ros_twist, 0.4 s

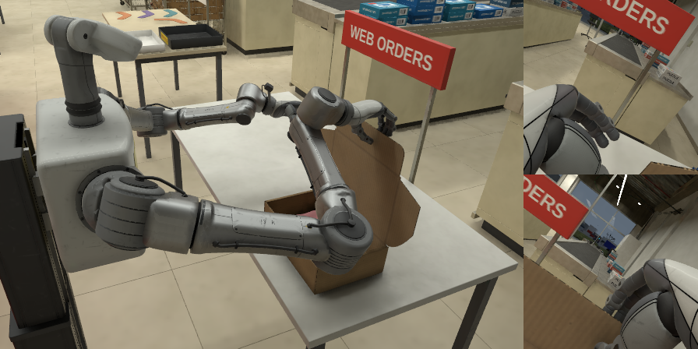R 759 -25 1178, 53 1 -85, 85 2 53, 27, tips 15 30 134, 25 73 135, 6 74 135, -11 74 131. L 750 285 1064, 39 -79 -47, -90 -44 0, 41, tips 14 -22 134, 25 -79 136, 7 -80 135, -11 -80 131. Base. Camera 41 -874 1696, 35 78 -52, 92 -40 3

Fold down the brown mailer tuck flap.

right_twist: {linear: {x: 0.000, y: 0.002, z: -0.026}, angular: {x: 0.00, y: 0.00, z: 0.00}}
right_gripper: {position: 0.030}
right_thumb: {thumb_x: 0.004, thumb_y: 0.002, thumb_z: -0.001}
right_index: {index_x: 0.000, index_y: 0.000, index_z: -0.001}
right_middle: {middle_x: 0.000, middle_y: 0.002, middle_z: 0.003}
right_ring: {ring_x: 0.000, ring_y: 0.000, ring_z: 0.000}
left_twist: {linear: {x: 0.000, y: 0.000, z: 0.000}, angular: {x: 0.00, y: 0.00, z: 0.00}}
left_gripper: {position: 0.041}
left_thumb: {thumb_x: 0.000, thumb_y: 0.000, thumb_z: 0.000}
left_index: {index_x: 0.000, index_y: 0.000, index_z: 0.000}
left_middle: {middle_x: 0.000, middle_y: 0.000, middle_z: 0.000}
left_ring: {ring_x: 0.000, ring_y: 0.000, ring_z: 0.000}
cmd_vel: {linear: {x: 0.000, y: 0.000}, angular: {z: 0.000}}
